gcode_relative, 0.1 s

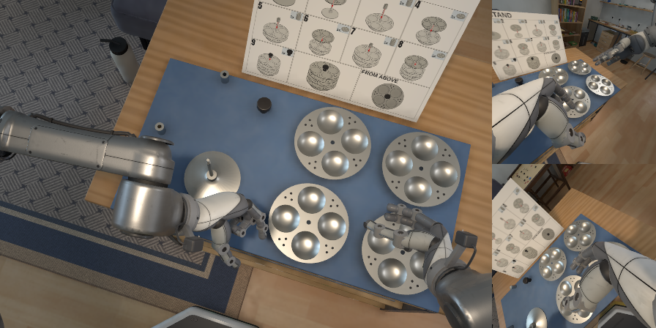R 528 -232 206, 24 83 -50, 55 -54 -64, 58, tips 13 14 134, 26 88 136, 6 89 135, -11 43 71. L 414 -23 182, -39 -52 -76, -90 37 21, 35, tips 13 -14 134, 17 -84 136, 7 -47 80, -11 -43 71. Base. Camera 314 -44 1039, 27 8 -96, 30 -95 0

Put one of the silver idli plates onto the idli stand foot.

T1 G91 G1 X1.5 Y-4.8 Z-25.3 A-3.6 B5.0 C-1.2 S39.8
T1 M100 (thumb) 0.6 2.4 0.0
T1 M100 (index) 0.0 -3.6 0.0
T1 M100 (middle) 0.0 -3.5 0.0
T2 G91 G1 X2.8 Y-5.2 Z-10.0 A0.0 B0.0 C0.0 S24.4
T2 M100 (thumb) 0.5 -3.3 0.0
T2 M100 (index) 0.0 -1.9 0.0
